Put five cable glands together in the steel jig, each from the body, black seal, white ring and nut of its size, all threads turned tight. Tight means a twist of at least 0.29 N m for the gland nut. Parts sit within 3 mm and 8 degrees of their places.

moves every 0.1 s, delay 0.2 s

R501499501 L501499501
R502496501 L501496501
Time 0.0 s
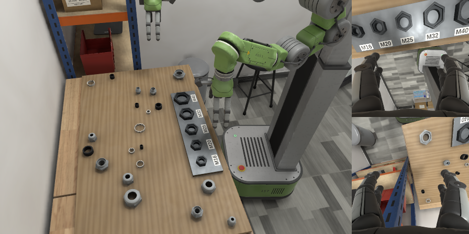C546 R481654524500600500501500400126t518426647i518574647m482574647r482426647e553610549 L542679429500600500499500600126t518574647i518426647m482426647r482574647e606643464

R502490501e499491500 L501489501e499491500
R502483501e499484500 L501483501e499484500
R501480501e499481500 L501480501e499481500
R502485502e499485500 L502485501e499485500
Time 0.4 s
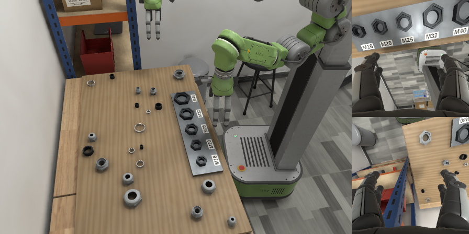C546 R481651524500600500501500400126t518426647i518574647m482574647r482426647e553608548 L542676429500600500499500600126t518574647i518426647m482426647r482574647e606641464

hold
R501498501 L501498501
hold
hold
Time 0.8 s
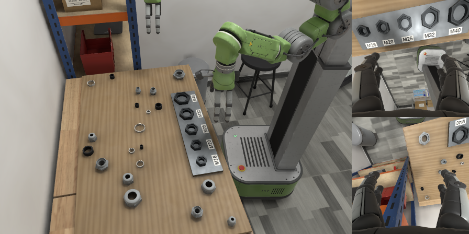C546 R482647524500600500501500400126t518426647i518574647m482574647r482426647e553602549 L543672429500600500499500600126t518574647i518426647m482426647r482574647e606635464

hold
B500501501
B501507504
B502518510
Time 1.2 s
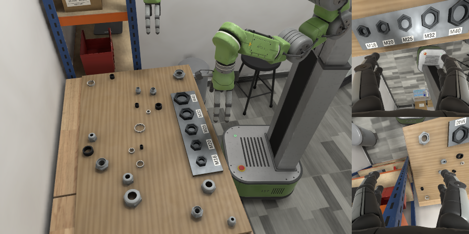C546 R481646524500600500501500400126t518426647i518574647m482574647r482426647e553602548 L542672429500600500499500600126t518574647i518426647m482426647r482574647e606635464

B504531517
B505542523
B505551528
B505555530
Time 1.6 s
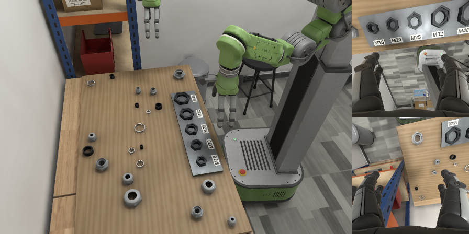C546 R481646512500600499505499400126t518426647i518574647m482574647r482426647e551602540 L545671419500600499496501600126t518574647i518426647m482426647r482574647e607635457

B505556531
B505553529
B505548527
B504539522
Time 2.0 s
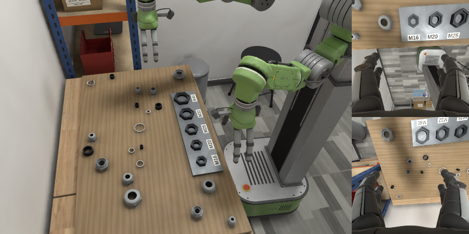C546 R480646472500600500513500401126t518426647i518574647m482574647r482426647e549602510 L552672385500600500487500599126t518574647i518426647m482426647r482574647e611635432

B503529517
B502516509
hold
hold
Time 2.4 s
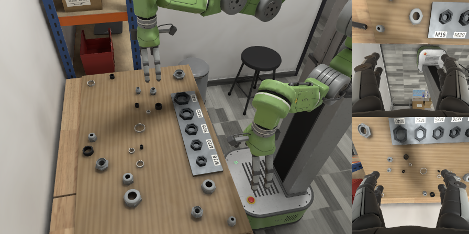C546 R483646448500600501519501402126t518426647i518574647m482574647r482426647e548602487 L560672365500600500481500598126t518574647i518426647m482426647r482574647e616635413

hold
hold
hold
hold
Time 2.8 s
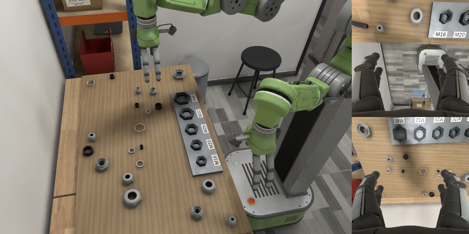C546 R482646450500600500519500402126t518426647i518574647m482574647r482426647e548602485 L559671367500600499481501598126t518574647i518426647m482426647r482574647e616635412

hold
hold
hold
hold
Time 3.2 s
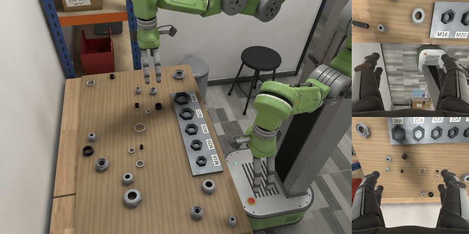C546 R483646447500600500519500402126t518426647i518574647m482574647r482426647e548602485 L560672365500600500481500598126t518574647i518426647m482426647r482574647e616635412

R501501503t500505500i500495500m500495500r500505500 L501499501500501500500t500495500i500505500m500505500r500495500
R501504504t500511500i500490500m500490500r500510500 L500500499500504500500t500489500i500511500m500511500r500489500
R500513509500502500500t500511500i500489500m500489500r500511500 L497502496500511500500t500488500i500512500m500512500r500488500
R498523517500504500500t500510500i500489500m500489500r500511500 L493504493500520500500t500490500i500511500m500511500r500489500
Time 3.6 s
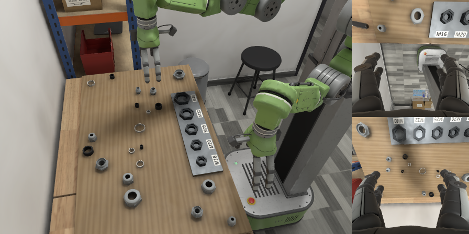C546 R482647449500600500519500402126t518429647i518571647m482571647r482429647e548602485 L560671366500600500482500598126t518571647i518429647m482429647r482571647e616635412

R496536527500505500500t500507500i500489500m500489500r500511500 L489506490500530500500t500493500i500511500m500511500r500489500
R494545534500506500500t500505500i500489500m500489500r500511500 L486506487500537500500t500495500i500511500m500511500r500489500
R494551538500507500500t500505500i500489500m500489500r500511500 L483507486499542501500t500495500i500511500m500511500r500489500
R494552538500508500500t500506500i500489500m500489500r500511500 L482507486499544501500t500494500i500511500m500511500r500489500e482504486
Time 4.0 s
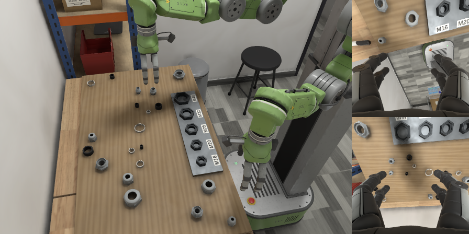C546 R481658456500600500514500401098t518442647i518556647m482556647r482444647e549610489 L556674362501600500515500599098t518558647i518444647m482444647r482556647e612637409

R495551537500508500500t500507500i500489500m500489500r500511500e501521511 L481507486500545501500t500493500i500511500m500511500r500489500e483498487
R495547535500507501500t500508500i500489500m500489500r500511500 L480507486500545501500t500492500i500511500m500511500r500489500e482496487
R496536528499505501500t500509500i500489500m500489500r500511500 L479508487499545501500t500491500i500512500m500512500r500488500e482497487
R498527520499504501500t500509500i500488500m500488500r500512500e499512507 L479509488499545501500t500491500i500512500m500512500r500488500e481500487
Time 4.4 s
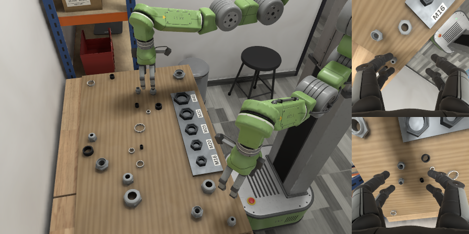C546 R478680471501600500503500400078t518449647i518543647m482543647r482457647e550623497 L548677355500600501571499570077t518550647i518457647m482457647r482543647e605639403

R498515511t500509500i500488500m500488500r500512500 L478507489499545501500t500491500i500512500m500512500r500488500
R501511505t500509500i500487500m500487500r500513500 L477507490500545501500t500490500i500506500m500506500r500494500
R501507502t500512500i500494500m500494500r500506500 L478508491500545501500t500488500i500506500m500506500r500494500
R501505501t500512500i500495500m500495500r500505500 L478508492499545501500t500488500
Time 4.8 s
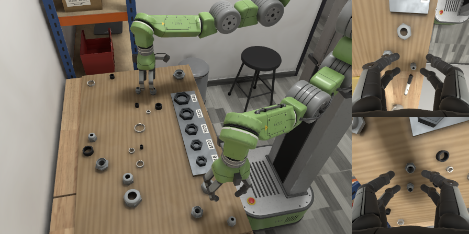C546 R476690478500600499498499400056t518459647i518531647m482531647r482468647e550629501 L540680350500600500598500521056t518541647i518469647m482469647r482531647e598639397

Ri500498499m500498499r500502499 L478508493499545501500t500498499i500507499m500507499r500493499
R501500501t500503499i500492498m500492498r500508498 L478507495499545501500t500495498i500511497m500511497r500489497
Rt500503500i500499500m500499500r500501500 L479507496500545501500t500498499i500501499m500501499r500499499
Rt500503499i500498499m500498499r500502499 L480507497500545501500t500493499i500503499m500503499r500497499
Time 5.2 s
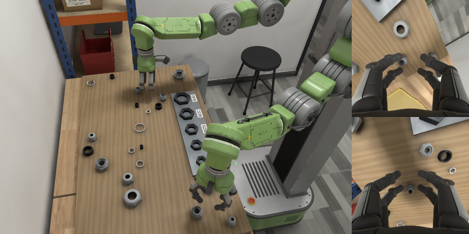C546 R476692478500600499498499400034t518473647i518523647m482523647r482477647e551630502 L529685346500600501587500451037t518529647i518476647m482476647r482523647e589641392

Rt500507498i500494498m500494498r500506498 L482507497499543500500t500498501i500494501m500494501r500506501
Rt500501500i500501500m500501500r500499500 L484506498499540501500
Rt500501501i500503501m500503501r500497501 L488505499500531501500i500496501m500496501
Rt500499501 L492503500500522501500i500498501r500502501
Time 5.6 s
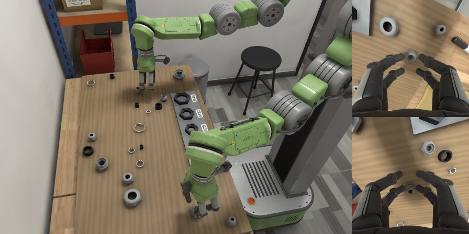C546 R476693478500600499498499400024t518478645i518518645m482518645r482482645e551630502 L520688344501600501542500409030t518524646i518478646m482478646r482522646e582641388

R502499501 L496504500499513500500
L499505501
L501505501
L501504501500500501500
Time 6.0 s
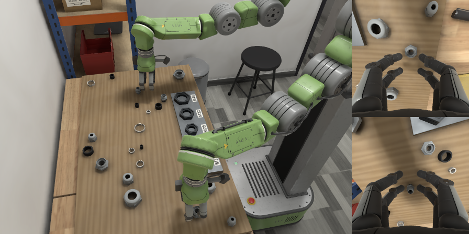C546 R476693478500600499498499400029t518477647i518522646m482522646r482478646e551630502 L517691343501600501514500401034t518525647i518475647m482475646r482525647e579640387

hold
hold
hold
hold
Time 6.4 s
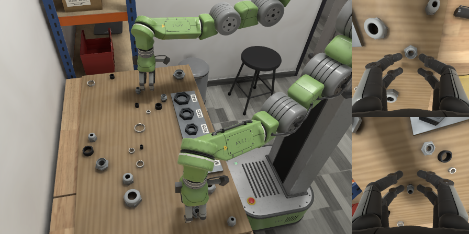C546 R476693478500600499498499400029t518477647i518522646m482522646r482478646e551630502 L517692343500600501514501401034t518525647i518475647m482475646r482525647e579641387

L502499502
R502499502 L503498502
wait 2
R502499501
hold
